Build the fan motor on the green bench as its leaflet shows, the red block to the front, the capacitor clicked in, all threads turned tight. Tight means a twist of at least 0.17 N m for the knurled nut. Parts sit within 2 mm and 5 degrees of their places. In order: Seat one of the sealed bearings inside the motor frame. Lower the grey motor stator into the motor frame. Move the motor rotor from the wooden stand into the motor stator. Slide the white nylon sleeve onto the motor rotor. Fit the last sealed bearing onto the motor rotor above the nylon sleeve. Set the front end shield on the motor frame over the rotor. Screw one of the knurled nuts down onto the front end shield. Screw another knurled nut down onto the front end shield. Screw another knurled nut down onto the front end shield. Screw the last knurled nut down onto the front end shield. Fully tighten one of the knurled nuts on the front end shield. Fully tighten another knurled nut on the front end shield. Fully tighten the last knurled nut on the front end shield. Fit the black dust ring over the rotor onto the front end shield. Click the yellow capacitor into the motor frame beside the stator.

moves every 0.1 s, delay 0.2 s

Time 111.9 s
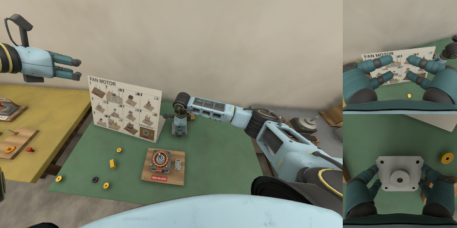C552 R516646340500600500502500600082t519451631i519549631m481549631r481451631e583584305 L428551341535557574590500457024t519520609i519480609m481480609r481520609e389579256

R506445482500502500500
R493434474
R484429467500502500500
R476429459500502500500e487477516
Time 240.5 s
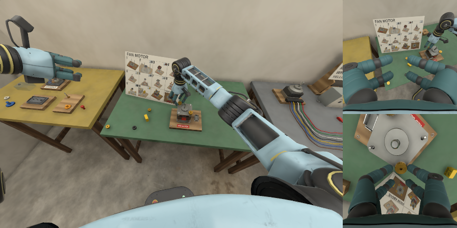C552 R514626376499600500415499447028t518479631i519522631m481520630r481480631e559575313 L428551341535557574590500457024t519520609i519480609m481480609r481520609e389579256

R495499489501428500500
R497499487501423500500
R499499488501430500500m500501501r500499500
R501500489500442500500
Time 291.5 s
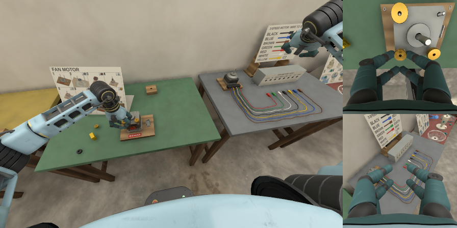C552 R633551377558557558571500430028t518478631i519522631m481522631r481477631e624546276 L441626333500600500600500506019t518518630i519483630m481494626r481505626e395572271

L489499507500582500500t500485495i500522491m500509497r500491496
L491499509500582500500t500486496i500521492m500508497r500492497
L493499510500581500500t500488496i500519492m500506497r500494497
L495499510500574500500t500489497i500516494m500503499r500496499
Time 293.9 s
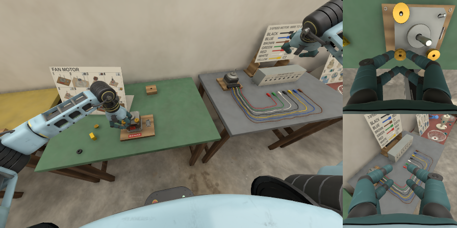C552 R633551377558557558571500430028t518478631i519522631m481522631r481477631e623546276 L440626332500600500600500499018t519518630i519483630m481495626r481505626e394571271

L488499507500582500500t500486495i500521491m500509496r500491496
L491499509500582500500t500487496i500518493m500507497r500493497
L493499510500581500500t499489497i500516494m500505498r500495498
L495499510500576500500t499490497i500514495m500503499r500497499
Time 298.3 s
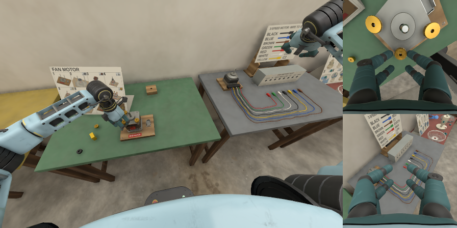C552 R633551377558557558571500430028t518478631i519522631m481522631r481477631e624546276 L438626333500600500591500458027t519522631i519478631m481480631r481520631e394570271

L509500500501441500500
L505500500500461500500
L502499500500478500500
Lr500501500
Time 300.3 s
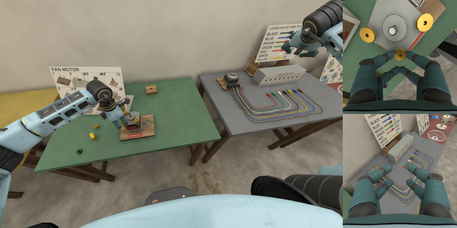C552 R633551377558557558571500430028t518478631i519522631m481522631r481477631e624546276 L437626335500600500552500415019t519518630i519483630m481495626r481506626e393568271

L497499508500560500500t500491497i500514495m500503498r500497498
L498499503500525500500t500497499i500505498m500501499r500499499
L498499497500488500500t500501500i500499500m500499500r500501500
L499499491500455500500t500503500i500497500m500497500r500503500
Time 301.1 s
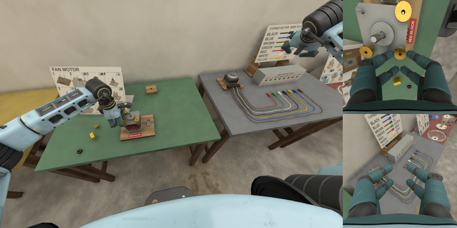C552 R633551377558557558571500430028t518478631i519522631m481522631r481477631e624546276 L436626336500600500532500405025t519521630i519480631m481491627r481509627e394568272

L503500495500469499500i500498500m500490503r500510503
L502500496500472500500m500492503r500508503
L503499495500470500500m500494502r500506502
L505499495500457500500
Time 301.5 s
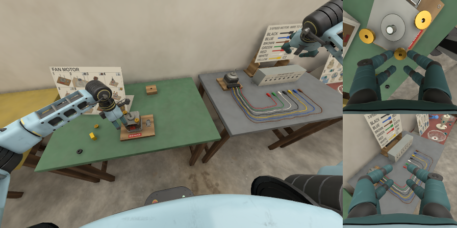C552 R633551377558557558571500430028t518478631i519522631m481522631r481477631e624546276 L437626334500600500568500427027t519522631i519479631m481483629r481517629e393569271

L508499495500441500500
L511500496500428500500t500501500
L512500497500423500500t500496500i500505500m500504500r500496500
L511500499500426500500t500492498i500512497m500511497r500488497
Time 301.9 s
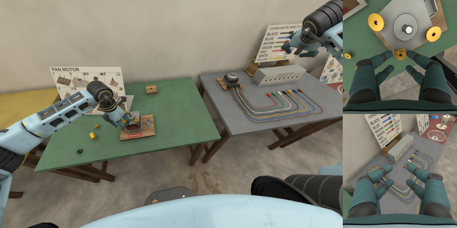C552 R633551377558557558571500430028t518478631i519522631m481522631r481477631e624546276 L439626333500600500594500467028t519522631i519478631m481479631r481521631e394570271

L509499501500437500500t500496500i500504500m500503500r500496500
L503500500500472500500t500491497i500513495m500512496r500487496
L497499498500510500500t500483492i500526487m500522489r500478489
L492500497501544500500t500480490i500530484m500525486r500475486
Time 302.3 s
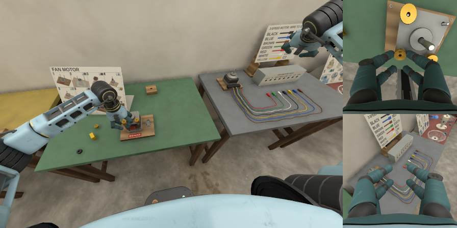C552 R633551377558557558571500430028t518478631i519522631m481522631r481477631e623546276 L442626333500600500592500540022t519519631i519482631m481485630r481515630e395573272

L488499497501565500500t500484493i500524488m500514492r500486492
L487499499500575500500t500484494i500524490m500511495r500490495
L486499502500580500500t500485495i500522491m500509496r500491496
L487499504500581500500r500492496
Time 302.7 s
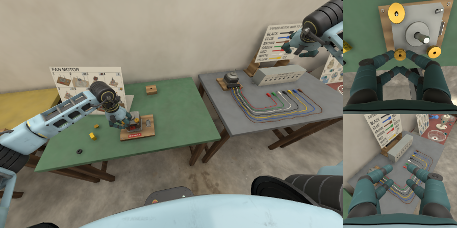C552 R633551377558557558571500430028t518478631i519522631m481522631r481477631e624546276 L440626333500600500599500488019t519518630i519483630m481494626r481505626e394571271

L489499507500582500500t499486496i500521492m500508497r500492497
L491499509500582500500t499487496i500518493m500506498r500494498
L493499510500581500500t499488497i500516494m500504499r500496499
L495499510500576500500t500491497i500513495m500501500r500499500
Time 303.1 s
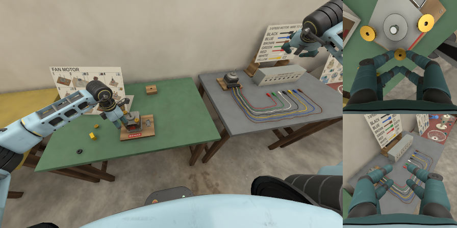C552 R633551377558557558571500430028t518478631i519522631m481522631r481477631e624546276 L437626335500600500555500416019t519518631i519483631m481494627r481506627e393569271

L497499509500563500500t500494498i500509497m500499500r500501500
L498500503500528500500t500498499i500503499m500500499r500500499
L498500497501490500500t500501500i500499500m500500499r500500499
L499500491501456500500t500503500i500497500m500498500r500502500
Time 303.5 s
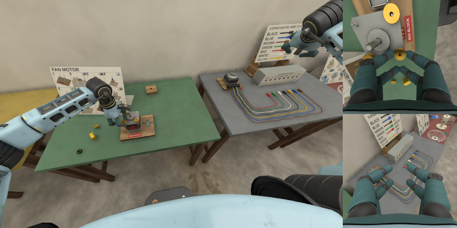C552 R633551377558557558571500430028t518478631i519522631m481522631r481477631e623546276 L436626338500600500492500400020t519518631i519482631m481493627r481507628e394567273

L501499489500438500500t500504500i500496500m500496501r500504501
L502500489500441499500
L503500492500452499500t500501500i500499500m500493501r500507501
L502500494500463500500m500492502r500509502
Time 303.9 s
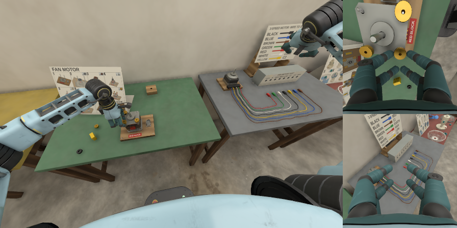C552 R633551377558557558571500430028t518478631i519522631m481522631r481477631e624546276 L436626336500600500532500405027t519522631i519479631m481491627r481509628e394568272

L503499495500469500500m500491503r500509503
L503499495500472500500m500493502r500507502
L503499495500470500500i500499500m500495502r500505502
L505500495500457500500m500497501
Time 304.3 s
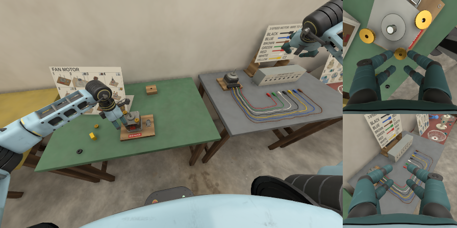C552 R633551377558557558571500430028t518478631i519522631m481522631r481477631e624546276 L437626334500600500571500429028t519522631i519478631m481481630r481519630e393569271

L508500495500441500500m500498501
L511500496500428500500
L512500497500423500500t500495500i500505500m500504500r500496500
L511499499500426500500
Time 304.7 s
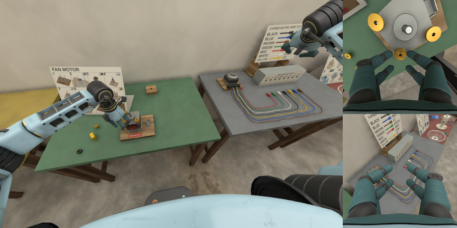C552 R633551377558557558571500430028t518478631i519522631m481522631r481477631e624546276 L439626333500600500597500477029t519522631i519478631m481479631r481521631e394571271

L509499501500437500500t500498500i500502500m500501500r500499500
L503500500500471500500t500494497i500509496m500510496r500490496
L497500498501510500500t500488495i500518492m500518492r500482492
L492500497501544500500t500486494i500522490m500521490r500478490
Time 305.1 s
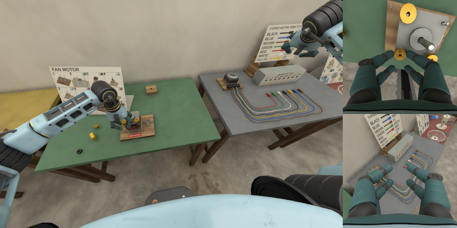C552 R633551377558557558571500430028t518478631i519522631m481522631r481477631e623546276 L442626333500600500590500543022t519519631i519481631m481482631r481518631e396573272

L488499497501565500500t500484493i500524489m500519490r500480490
L487499499500575500500m500512495r500488494
L486499502500580500500t500483494m500512495r500488494
L487499505500581500500t500484494i500523490r500489495
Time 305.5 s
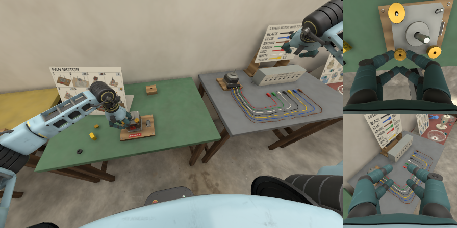C552 R633551377558557558571500430028t518478631i519522631m481522631r481477631e624546276 L440626333500600500599500489019t519518630i519483630m481494626r481505626e394571271

L489498507500582500500t500485495i500522491m500511495r500489495
L491499509500582500500t500486495i500520492m500509496r500490496
L493499510500581500500t500487496i500518493m500507497r500492497
L495499510500576500500t499489497i500516494m500505498r500495498
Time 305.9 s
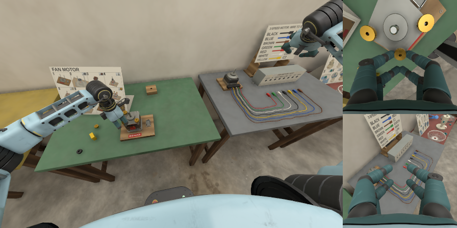C552 R633551377558557558571500430028t518478631i519522631m481522631r481477631e624546276 L437626334500600500564500423019t519518630i519483630m481494627r481506627e393569271

L498499509501563500500t500492497i500511496m500503498r500497498
L498499503501529500500t500497499i500504499m500501499r500499499
L499499497500490500500t500501500i500499500m500499500r500501500
L499499491500456500500t500503500i500497500m500497500r500503500
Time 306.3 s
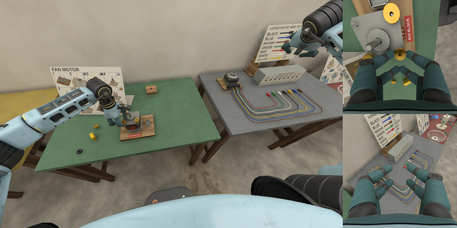C552 R633551377558557558571500430028t518478631i519522631m481522631r481477631e623546276 L436626338500600500492500400020t519518631i519483630m481494627r481506627e394567273

L501499489500438500500t500503500i500497500m500497500r500503500
L502500490500441499500
L503500492500452500500i500499500m500494501r500506501
L502500494500463500500m500491502r500509502
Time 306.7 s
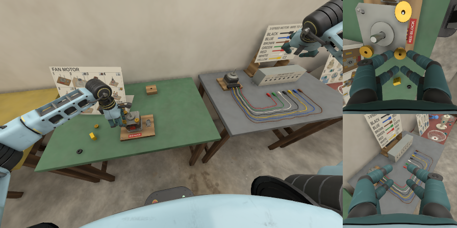C552 R633551377558557558571500430028t518478631i519522631m481522631r481477631e624546276 L436626336500600500532500405026t519521631i519479631m481491627r481509627e394568272

L502500495500469500500i500499500m500490503r500510503
L502500495500472500500m500492503r500508503
L503499495500470500500t499500500m500494502r500506502
L505499494500457500500
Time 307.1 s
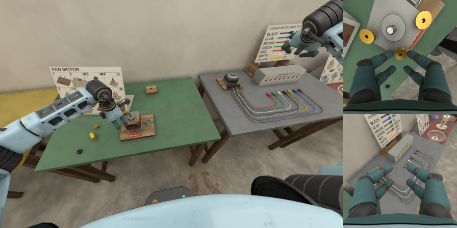C552 R633551377558557558571500430028t518478631i519522631m481522631r481477631e624546276 L437626334500600500568500427027t519522631i519479631m481483629r481517629e393569271

L508499495500441500500
L511500496500428500500
L512500497500423500500
L511500499500430500500
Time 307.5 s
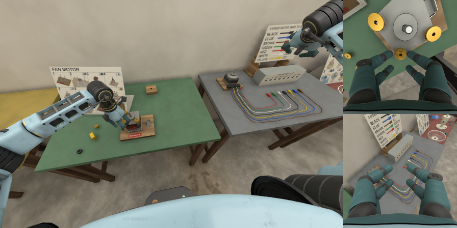C552 R633551377558557558571500430028t518478631i519522631m481522631r481477631e624546276 L439626333500600500594500467028t518522631i519478631m481479631r481521631e394570271

L509499500501441500500
L505500500500461500500
L502499500
L500500500500491500500
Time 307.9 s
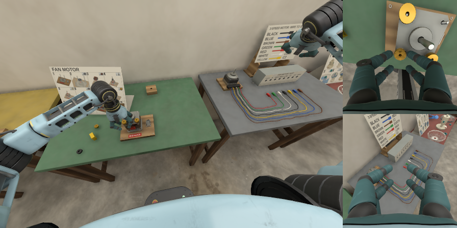C552 R633551377558557558571500430028t518478631i519522631m481522631r481477631e624546276 L442626333500600500592500538028t518522631i519478631m481478631r481522631e395573272

hold
hold
hold
L500499498t500496500i500504500m500504500r500496500
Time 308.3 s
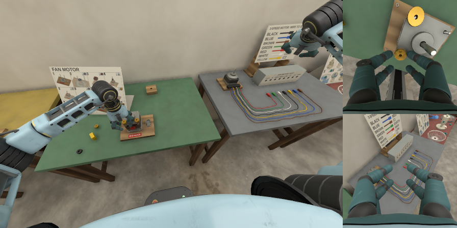C552 R633551377558557558571500430028t518478631i519522631m481522631r481477631e624546276 L443626333500600500587500549028t518522631i519478631m481478631r481522631e396573272

L499499498500504500500
L497499497500516500500i500504500
L494499497500532500500t500494498i500510497m500510497r500490497
L491500497501551500500t500484493i500524489m500523489r500477489
L488500498501566499500t500477489i500533481m500532482r500468481
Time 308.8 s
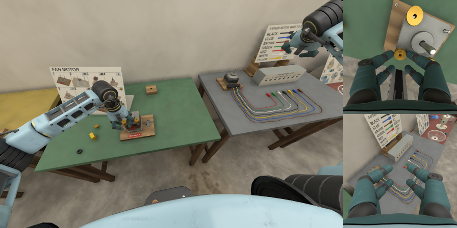C552 R633551377558557558571500430028t518478631i519522631m481522631r481477631e623546276 L442626333500600500589500545023t518520631i519481631m481482631r481518631e396573272

L487499500500575499500t500480491i500530484m500522487r500477487
L486499502500580500500t500480492i500528486m500515492r500484492
L487499505500581500500t500482493i500526487m500513493r500486493
L489499507501582500500t500483494i500525489m500512495r500488494
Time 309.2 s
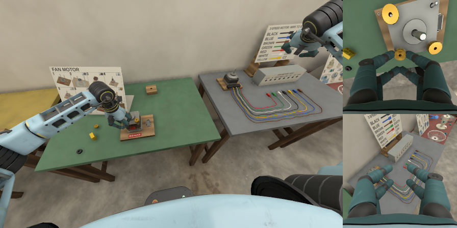C552 R633551377558557558571500430028t518478631i519522631m481522631r481477631e624546276 L439626333500600500597500475018t518518630i519483630m481495626r481505626e394570271

L491499509500582500500t500484494i500523490m500511495r500489495
L493499510500581500500t500486495i500521491m500509496r500491496
L496499510500574500500t500487496i500519492m500507497r500493497
L498499508501560500500t500491497i500514495m500504498r500495498
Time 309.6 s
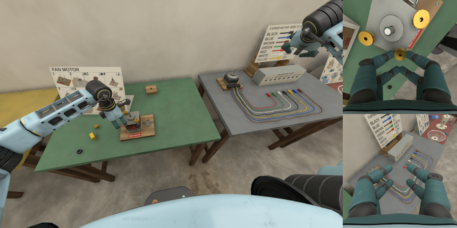C552 R633551377558557558571500430028t518478631i519522631m481522631r481477631e624546276 L436626335500600500543500409019t518518630i519483630m481494626r481506627e394568272

L498499503501525500500t500497499i500505498m500502499r500498499
L498499496501488500500t500501500i500499500m500499500r500501500
L499499491500455500500t500503500i500497500m500497500r500503500
L501499489500437500500t500503500i500497500r500503500
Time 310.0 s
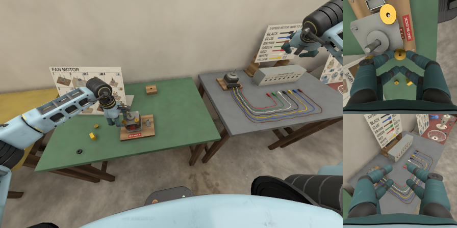C552 R633551377558557558571500430028t518478631i519522631m481522631r481477631e623546276 L436626338500600500489500401020t519518630i519482630m481494627r481506627e394567273

L502500490500440499500
L503500492500452500500i500499500m500494501r500506501
L502500494500463500500m500491502r500509502
L503499494500469500500i500499500m500490503r500510503
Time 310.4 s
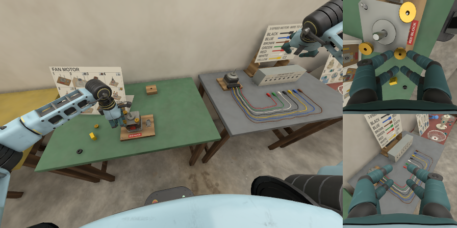C552 R633551377558557558571500430028t518478631i519522631m481522631r481477631e624546276 L436626335500600500546500411026t519522630i519479631m481491627r481509627e393568271

L503499495500472500500m500492503r500508503
L503499495500470500500m500494502r500506502
L505500495500457500500
L508500495500441499500t500500501
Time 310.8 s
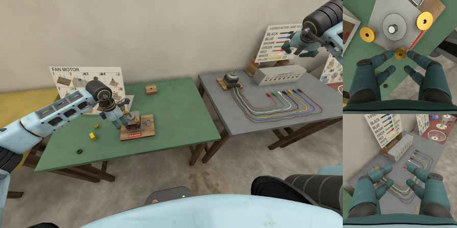C552 R633551377558557558571500430028t518478631i519522631m481522631r481477631e624546276 L437626334500600500571500430027t519522631i519478631m481482630r481518630e393569271

L511500496500428499500
L512500497500423500500t500496500i500504500m500503500r500496500
L511499499500426500500m500504501
L509500501500437500500t500496500
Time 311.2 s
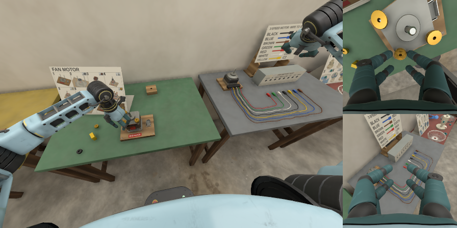C552 R633551377558557558571500430028t518478631i519522631m481522631r481477631e624546276 L440626333500600500599500487028t519522631i519478631m481479630r481521631e394571271

L503500500500472500500t500496499i500504499m500504499r500496499
L497500498500510500500t500488495i500517493m500516493r500484493
L492499497500544500500t500481491i500528486m500526486r500474486
L488499497500565500500t500482492i500525488m500521489r500478489
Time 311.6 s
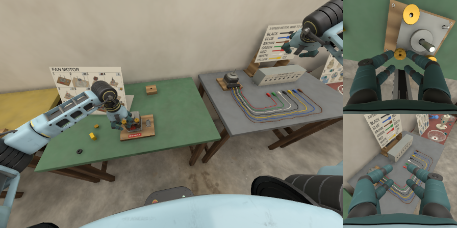C552 R633551377558557558571500430028t518478631i519522631m481522631r481477631e623546276 L442626333500600500590500543022t519519631i519481631m481482631r481517631e396573272

L486499499501575500500t500483493i500524489m500512494r500488494
L486499502501580500500t500484494i500522490m500509496r500491496
L487499505500581500500t500485495i500521492m500508497r500492497
L488499507500582500500t500486495i500520492m500507497r500493497
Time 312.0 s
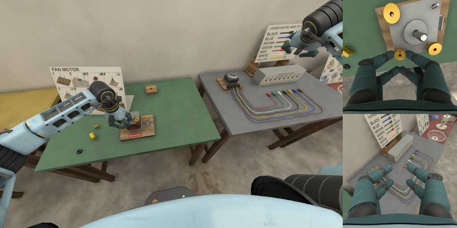C552 R633551377558557558571500430028t518478631i519522631m481522631r481477631e623546276 L440626332500600500599500489019t519517630i519483630m481494626r481505626e394571271

L490499509500582500500t500487496i500518493m500506498r500494498
L493499510500581500500t499488496i500516494m500504498r500496498
L495499511501576500500t499490497i500514495m500502499r500498499
L498499509501563500500t500493498i500510497m500501500r500499500
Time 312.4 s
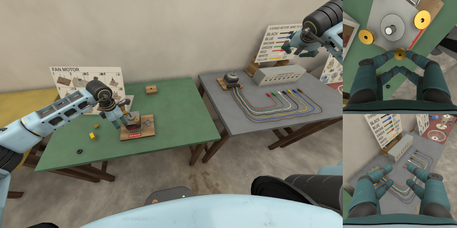C552 R633551377558557558571500430028t518478631i519522631m481522631r481477631e624546276 L437626335500600500555500417019t519518630i519483630m481494627r481506626e393569271

L498499503500528500500t500498499i500504499m500501500r500499500
L499499497500490500500t500501500i500499500m500499500r500501500
L500499492500456500500t500503500i500497500m500497500r500503500
L502499489500438500500t500503500i500497500m500497500r500503500
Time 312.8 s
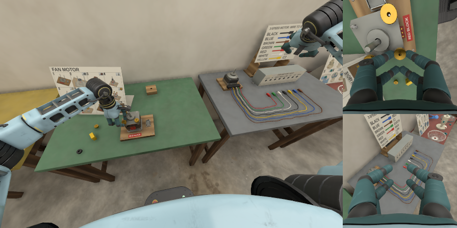C552 R633551377558557558571500430028t518478631i519522631m481522631r481477631e623546276 L435626338500600500491500400021t519518631i519482631m481493627r481507627e394567273

L502500489500441499500
L502500491500453500500i500500499
L502500494500464500500i500500499m500493502r500508502
L502500495500469500500i500499500m500491503r500510503
